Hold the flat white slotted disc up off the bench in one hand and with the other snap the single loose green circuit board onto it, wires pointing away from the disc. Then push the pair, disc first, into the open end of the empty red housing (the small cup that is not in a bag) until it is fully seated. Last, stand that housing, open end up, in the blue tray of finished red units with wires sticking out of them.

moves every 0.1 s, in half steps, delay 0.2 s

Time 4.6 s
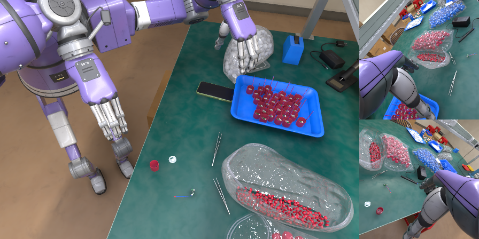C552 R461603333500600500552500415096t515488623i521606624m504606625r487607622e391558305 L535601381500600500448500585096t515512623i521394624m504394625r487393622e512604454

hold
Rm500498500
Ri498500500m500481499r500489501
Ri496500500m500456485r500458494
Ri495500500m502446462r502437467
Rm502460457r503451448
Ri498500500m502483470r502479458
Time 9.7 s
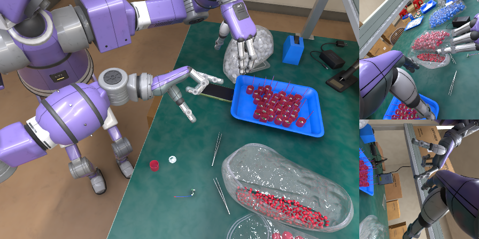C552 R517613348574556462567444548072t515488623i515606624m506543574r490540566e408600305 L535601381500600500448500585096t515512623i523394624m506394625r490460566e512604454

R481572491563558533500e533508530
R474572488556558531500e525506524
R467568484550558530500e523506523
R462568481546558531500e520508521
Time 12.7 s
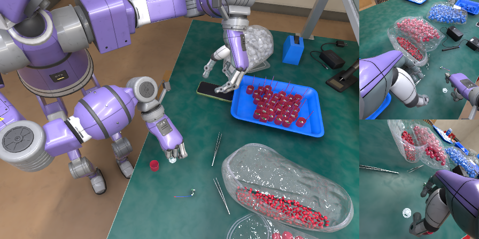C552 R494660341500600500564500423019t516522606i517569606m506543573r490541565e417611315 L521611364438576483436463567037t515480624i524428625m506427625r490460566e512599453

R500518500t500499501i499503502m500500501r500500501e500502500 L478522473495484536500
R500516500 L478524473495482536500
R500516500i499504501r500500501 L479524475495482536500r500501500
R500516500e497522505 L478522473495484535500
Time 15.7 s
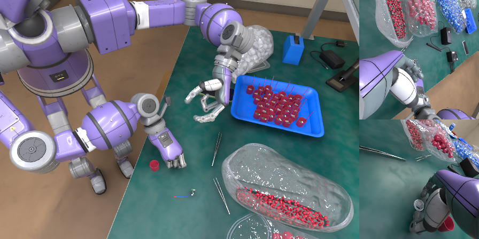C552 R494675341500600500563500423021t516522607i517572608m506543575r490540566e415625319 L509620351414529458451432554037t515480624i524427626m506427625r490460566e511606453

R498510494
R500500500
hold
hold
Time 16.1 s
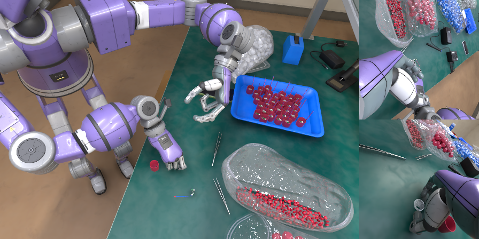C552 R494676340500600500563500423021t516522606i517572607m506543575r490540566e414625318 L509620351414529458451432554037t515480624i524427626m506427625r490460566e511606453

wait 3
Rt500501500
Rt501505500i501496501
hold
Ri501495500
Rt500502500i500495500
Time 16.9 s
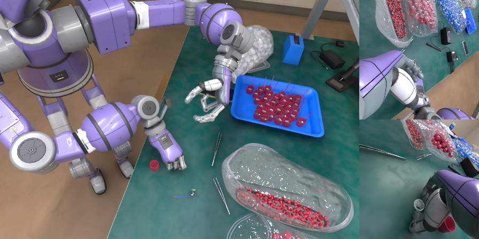C552 R494676340500600500563500422018t517524607i517570608m506543575r490540566e415625318 L509620351414529458451432554037t515480624i524427626m506427625r490460566e511606453

Ri500495500
Rt500502500i500495500
Rt500503500i500495500
Rt500502500i500499500
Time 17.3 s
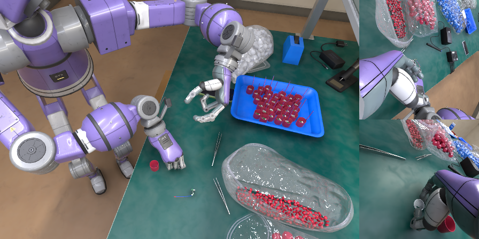C552 R494676340500600500563500422012t517527607i518565608m506543574r490540566e415625318 L509620351414529458451432554037t515480624i524427626m506427625r490460566e511606453

R498502501t500502498i500497498m500500499r500500499
Ri501496498m500500497r500500497
Rt501503498i501495498
Rm500500497r500500497
Rt500503499m500500498
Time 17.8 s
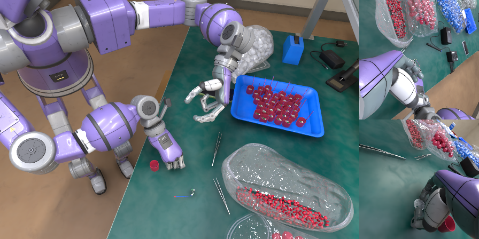C552 R494676341500600500563500423010t517529606i518564607m506543572r490541564e414625318 L509620351414529458451432554037t515480624i524427626m506427625r490460566e511606453

Rm500501498
hold
R500484500501498498500 L499506498500498506500
R500458500503496495500 L497512497496496516500
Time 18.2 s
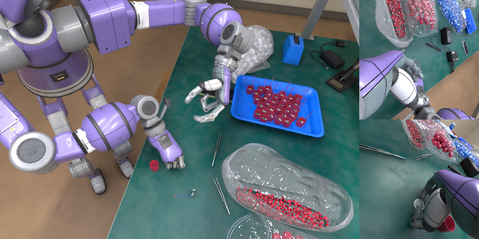C552 R494676341500600500563500423010t517529606i518564608m506544569r490541562e414625318 L509620351414529458451432554037t515480624i524427626m506427625r490460566e511606453

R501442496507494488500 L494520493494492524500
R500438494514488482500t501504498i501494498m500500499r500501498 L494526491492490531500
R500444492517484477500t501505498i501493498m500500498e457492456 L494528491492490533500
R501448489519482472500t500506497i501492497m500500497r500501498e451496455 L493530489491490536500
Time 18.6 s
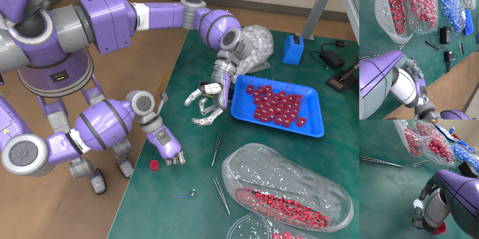C552 R494666340508600505567499426010t517529607i518563608m506544569r490541561e411623314 L508623350413514454459426554037t515480624i524427626m506427625r490460566e510612454

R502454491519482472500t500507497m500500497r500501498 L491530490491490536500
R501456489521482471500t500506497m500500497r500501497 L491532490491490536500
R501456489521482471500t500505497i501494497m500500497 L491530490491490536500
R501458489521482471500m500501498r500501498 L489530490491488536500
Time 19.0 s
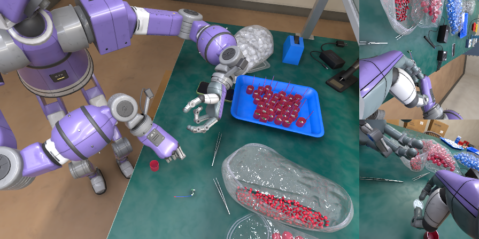C552 R495655339527594523576494435010t517529607i518563608m506544565r490542558e400623306 L507629347416486447477421557037t515480624i524427626m506427625r490460566e506623454

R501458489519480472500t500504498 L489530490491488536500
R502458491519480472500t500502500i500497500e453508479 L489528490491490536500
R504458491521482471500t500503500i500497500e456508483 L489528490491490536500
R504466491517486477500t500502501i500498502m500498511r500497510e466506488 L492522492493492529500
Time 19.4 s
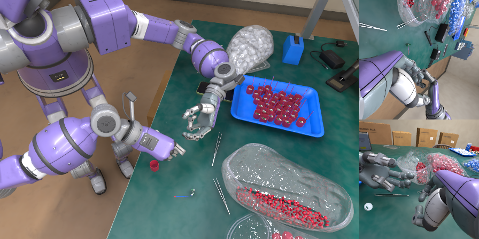C552 R496647338539584537582487444003t517533605i519557606m506545563r490543556e390626301 L505633345426466443491421560037t515480624i524427626m506427625r490460566e500634453

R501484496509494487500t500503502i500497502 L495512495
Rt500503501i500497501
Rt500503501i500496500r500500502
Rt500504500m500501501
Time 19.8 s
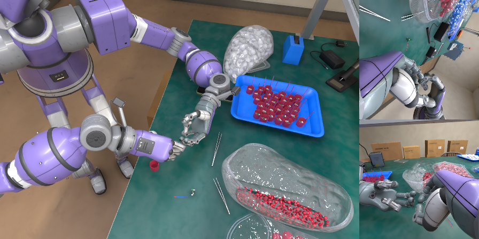C552 R497642337545576546583482448000t517537606i519554608m506543573r490540566e386627300 L504636344433455441499422562037t515480624i524427626m506427625r490460566e497639453

R500500500t500504500i500498500 L500500500500500500500
R498500499499502502500t500496500i499507500 L503500503499502498500
R492500494496504507500t500489501i498512500 L507500511497506488500
R487500489493508512500t500485501i498516500 L513500517494510479500
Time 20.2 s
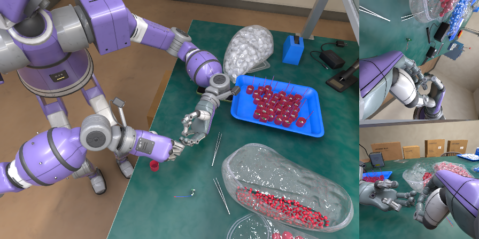C552 R497642337545577545583482447000t517539607i519554608m506543574r490540566e386627300 L504636344432455442499422562037t515480624i524427626m506427625r490460566e497639453

R481500484488512516500t499486501i498514500 L518500522493514473500
R478502481486514518500 L522500527493518467500
R476500480485514521500t500496499 L522502529493518465500
R476502482487514522500 L520502528493518465500
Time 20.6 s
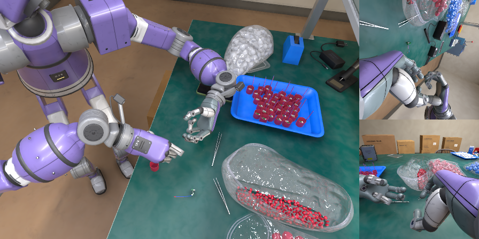C552 R493642334540584536580487442020t517523608i517571608m506544574r490540566e387623299 L507636349420466450491426566037t515480624i524427626m506427625r490460566e499637451

R476500482487514522500 L520500528491518467500
R478502481487514520500 L520498528491518467500
R478502481485514521500 L520500528491518467500
R479502483485514521500e518466497 L518500528493518465500
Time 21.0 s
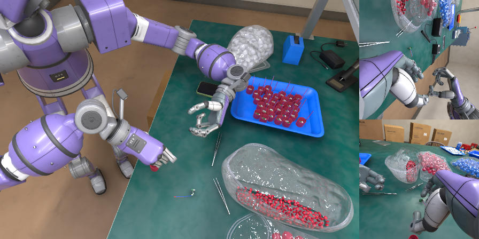C552 R487643329529593523575493434022t517522607i516572608m506544574r490540566e389618298 L512637356407487464481435573037t515480624i524427626m506427625r490460566e503634449

R478502481487514520500 L518500528493518465500
R478502479487516520500 L518498528493518465500
R476502482487516522500 L518498528491518467500
R479502483487514522500 L518498528491518467500
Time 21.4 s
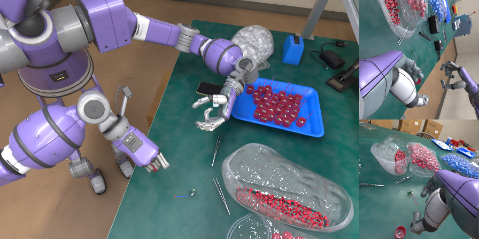C552 R482644324517598512568497427022t517522607i516572608m506544574r490540566e392612297 L515638362403508477476444580037t515480624i524427626m506427625r490460566e506630448

R478502481485514521500 L518500528493518467500
R481502482486512518500 L516500529493518465500
R484502486490510515500 L516500529493518467500
R489502490494506510500 L516500529491518467500
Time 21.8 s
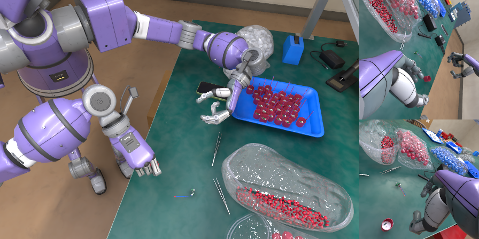C552 R477644320504600502561499421022t517522607i516572608m506544574r490540566e396608298 L519639369406531488474456586037t515480624i524427626m506427625r490460566e508627448

R495500497497502505500 L516498529491518467500
L514500529493518465500
L514500529493518465500
L514500529491518467500
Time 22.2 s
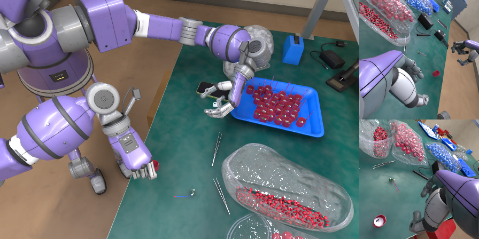C552 R476644319500600500560500420022t517522607i516572608m506544574r490540566e397607299 L522639374413549496476466591037t515480624i524427626m506427625r490460566e508624450

L514498529491518467500
L514498529493518467500
L514500529493518465500
L513502532493518465500
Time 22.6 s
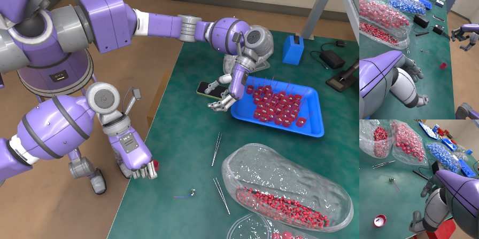C552 R476644320500600500560500420022t517522607i516572608m506544574r490540566e397607299 L526640381429571503482478596037t515480624i524427626m506427625r490460566e507623452

L513502532493518465500
L512502530493518467500
L514502529493518467500
L512506530493518467500
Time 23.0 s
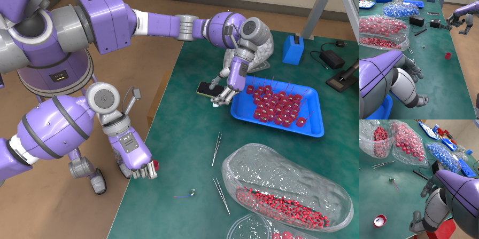C552 R476644319500600500560500420022t517522607i516572608m506544574r490540566e397607299 L530641387449586505490488599037t515480624i524427626m506427625r490460566e505625455

L513516532493518467500
L515530531491518467500
L517548533491520465500
L517562531493518467500
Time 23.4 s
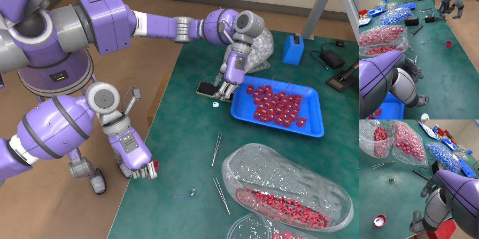C552 R476644319500600500560500420022t517522607i516572608m506544574r490540566e397607299 L533645393469595505499495600037t515480624i524427626m506427625r490460566e501630457

L517570531493518467500
L516566529494516469500
L510548520496512478500
L506530513498508486500
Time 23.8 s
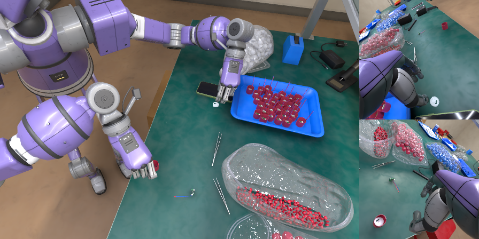C552 R476644319500600500560500420022t517522607i516572608m506544574r490540566e397607299 L538658399493600501511500599037t515480624i524427626m506427625r490460566e492639460

L504518507498504492500
L503510503498502494500
hold
L500502500
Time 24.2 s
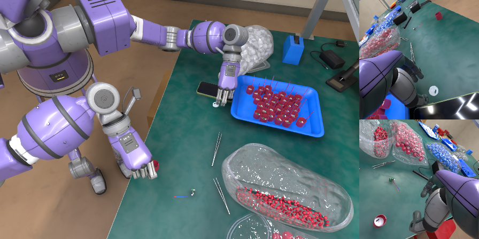C552 R476644319500600500560500420022t517522607i516572608m506544574r490540566e397607299 L539663401500600500514500599037t515480624i524427626m506427625r490460566e489641461

hold
hold
Lt502499501i500498500
Lt522490500i501485500m500491502r500500503
Lt545468489i502462495m500465502r499496526
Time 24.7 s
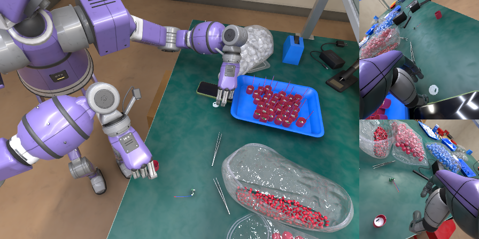C552 R476644319500600500560500420022t517522607i516572608m506544574r490540566e397607299 L539663401500600500515500599037t515480624i524427626m506427625r490460566e489641461

Lt549449472i502445481m499443493r496461552
Lt527438458i502450474m498437477r493408535
Lt497446459i501470479m498461480r494403501
Lt484467475m499480485r496437477
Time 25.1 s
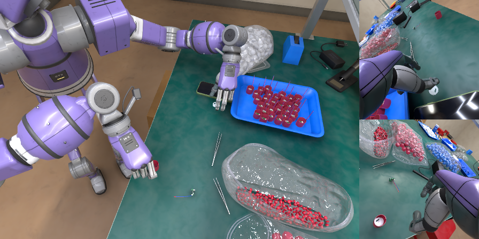C552 R476644319500600500560500420022t517522607i516572608m506544574r490540566e397607299 L539663401500600500515500599045t572430599i526371610m506368619r486419621e489641461

Lt490487490i499497497
Lt497502502i494516514m499513509r500499500
Lt497518511i490547528m499563520r502532519
Lt487532513i492577525m501598492r505582512
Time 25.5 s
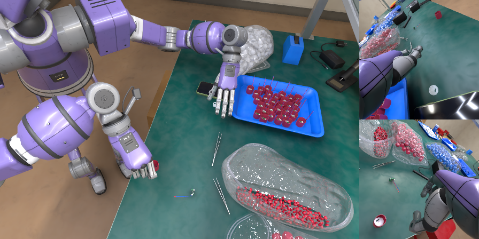C552 R476644320500600500560500420022t517522607i516572608m506544574r490540566e397607299 L539663401500600500515500599029t559398574i526359600m505349605r482356599e489641461

Lt474542505i496571510m502583457r507594470
Lt469540495i500545498m498541453r506563451
Lt479525494i499509498m499511476
Lt488514497i500504499m501500494
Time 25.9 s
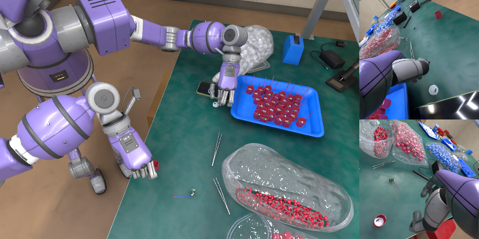C552 R476644320500600500560500420022t517522607i516572608m506544574r490540566e397607299 L539663401500600500515500599000t539435587i517444627m505452591r489453594e489641461

Lt494503497m501501496r500501494
Lt497502498m501501496r500500495
L498504501r500499496
L496508501t499501498
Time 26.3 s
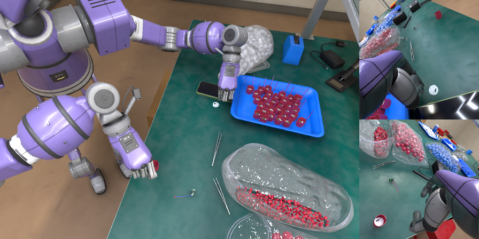C552 R476644319500600500560500420022t517522607i516572608m506544574r490540566e397607299 L539663401500600500515500599000t522455582i517451625m506456576r490461569e489641461

L494510502
L494510502t500500499
L494510502
L494508502
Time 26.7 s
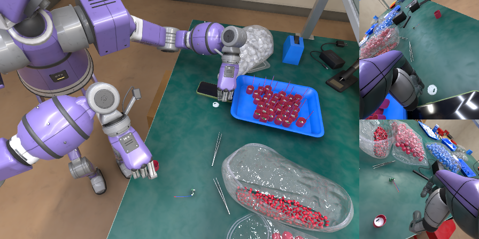C552 R476644319500600500560500420022t517522607i516572608m506544574r490540566e397607299 L539664401500600500515500599000t521456580i517452625m506457574r490460566e488642461

L494508502
L495510503
L497510503
L496510501
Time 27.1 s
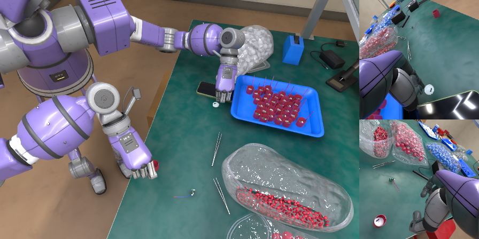C552 R476644319500600500560500420022t517522607i516572608m506544574r490540566e397607299 L537667402500600500515500599000t521456580i517452625m506457574r490460566e486643462

L496510501
L498510501
L500510500
L500512500501500502500
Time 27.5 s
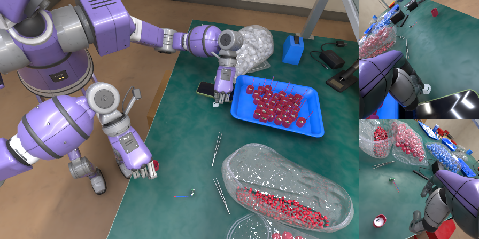C552 R476644319500600500560500420022t517522607i516572608m506544574r490540566e397607299 L537669402500600500515500599000t521456580i517452625m506457574r490460566e485644462

L500512500
L500510500
L500510500
L500500500
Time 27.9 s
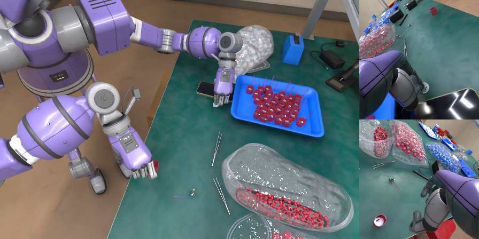C552 R476644319500600500560500420022t517522607i516572608m506544574r490540566e397607299 L537671402500600500515500599000t521456580i517452625m506457574r490460566e485644462

hold
hold
hold
hold
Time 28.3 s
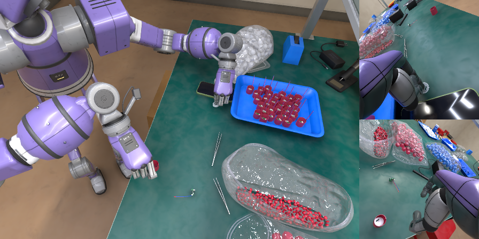C552 R476645319500600500560500420022t517522607i516572608m506544574r490540566e397607299 L537671402500600500515500599000t521456580i517452625m506457574r490460566e485644462

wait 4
L500502500
L494502491
L486504479
L481506468
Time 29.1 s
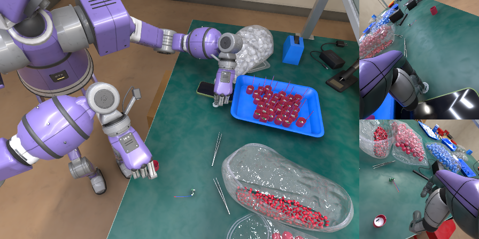C552 R476644320500600500560500420022t517522607i516572608m506544574r490540566e397607299 L536671401500600500515500599000t521456580i517453624m506457574r490460566e485644462

L477508463
L477508461
L475508461
L475510459
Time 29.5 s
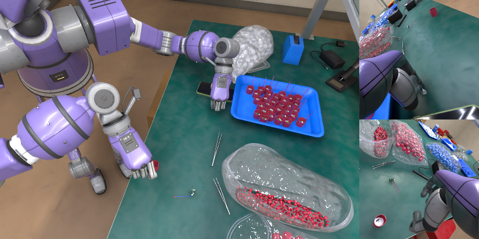C552 R476644320500600500560500420022t517522607i516572608m506544574r490540566e397607299 L531672394500600500515500599000t521456580i518455624m506457574r490460566e484646460

L475512459
L475514459500500500500i499494502
L472514458i499493503
L472516458
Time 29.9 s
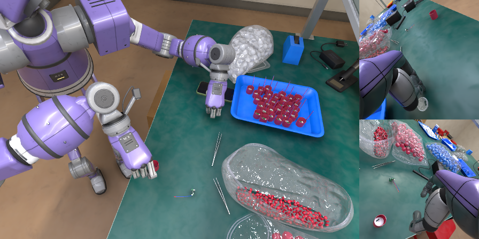C552 R476644320500600500560500420022t517522607i516572608m506544574r490540566e397607299 L527672387500600500515499599000t521457581i519461621m506457574r490460566e484647458

L473516460i498488505
L476516465i497486506
L481516474498500501500i497484507
L488516485i497482507
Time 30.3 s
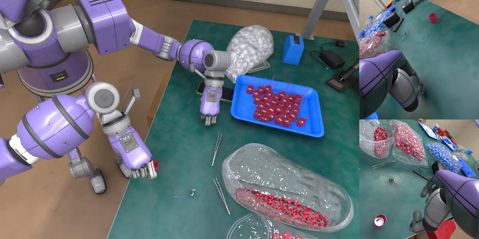C552 R476644320500600500560500420022t517522607i516572608m506544574r490540566e397607299 L522673379501600501515499599000t521458581i520465619m506457574r490460566e485649456

Li496479508
Li496477509
Li495475509
L502498499500498500500i495474509
L501488504499494502500i495472509
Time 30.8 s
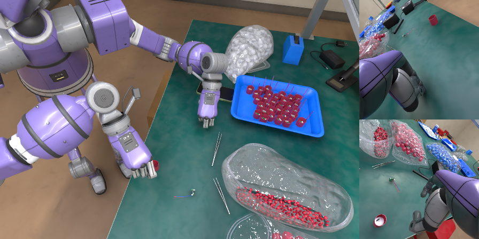C552 R476644320500600500560500420022t517522607i516572608m506544574r490540566e397607299 L521673378501600500515499599000t521458581i520465619m506457574r490460566e485649455

L502478508498486501500i495473507
L507472519498478501500i497481503
L517464531498472501500i500502500
L523468537498470501500i501509498
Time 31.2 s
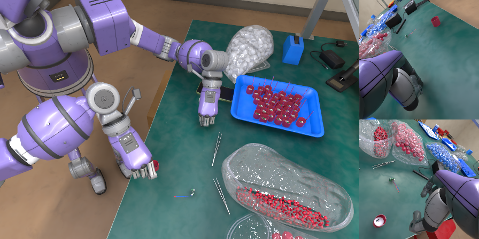C552 R476645319500600500560500420022t517522607i516572608m506544574r490540566e397607299 L522670379500600500508500600000t521456580i515440628m506457574r490460566e485648457

L523476539501470502500i502513498
L524480541501470502500
L524480541500470500500i501506498
L517484533500476500500i501504499
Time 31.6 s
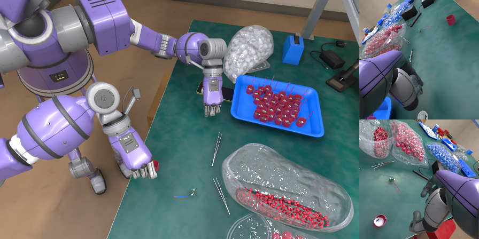C552 R476644319500600500560500420022t517522607i516572608m506544574r490540566e397607299 L526664387499600499487500599000t521456580i516446626m506457574r490460566e482648460

L512488522502484499500
L508494512502492499500
hold
hold
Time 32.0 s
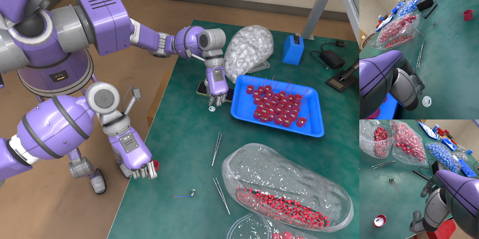C552 R476644319500600500560500420022t517522607i516572608m506544574r490540566e397607299 L530661393499600499472500596000t521456580i518452625m506457574r490460566e480648461

hold
Lt500499502i499497501
Lt499502518i498483504
Lt496519538i497463503
Lt495542540i498452499
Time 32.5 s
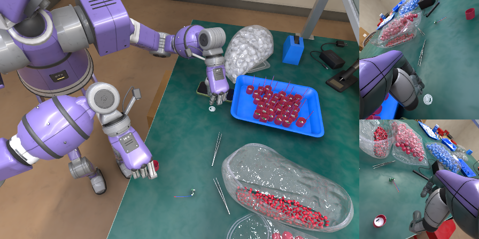C552 R476644320500600500560500420022t517522607i516572608m506544574r490540566e397607299 L530660393500600500472500596000t521456592i516442627m506457574r490460566e480648461

Lt496551523i500459495
Lt498537505
Lt499519497
Lt499507498
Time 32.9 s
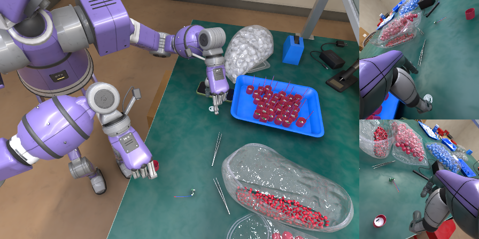C552 R476644320500600500560500420022t517522607i516572608m506544574r490540566e397607299 L530660393500600500472500596062t516505625i515399625m506457574r490460566e480648461

hold
Lt500501500
hold
hold
hold
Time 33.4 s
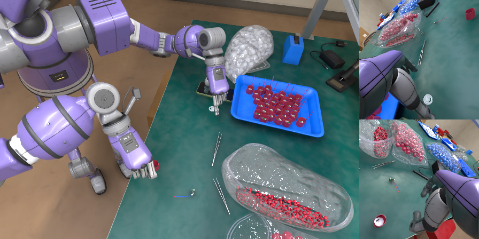C552 R476644320500600500560500420022t517522607i516572608m506544574r490540566e397607299 L530660393500600500472500596070t515513623i515398625m506457574r490460566e480648461

hold
L500502500500496500500t500496501i500504500
L502502501500492500500t500491501i500509500
L503504503500490500500t500487501i500510500
L503504505500490500500t500488499i500507498
L503504505500488500500t500489494i500508490
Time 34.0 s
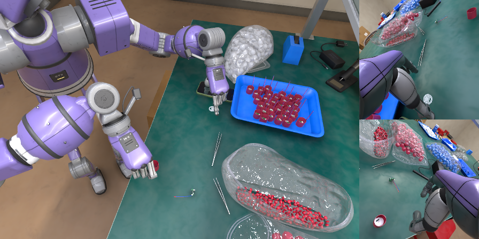C552 R476644319500600500560500420022t517522607i516572608m506544574r490540566e397607299 L530661393500600500469500595059t515506624i515406626m506457574r490460566e479649461

L503504505500488500500t500488486i500512482
L503506505500488500500t501489484i501510484
L503506505500488500500t501490489i501509492
L503504505500488500500t500495495i500503499
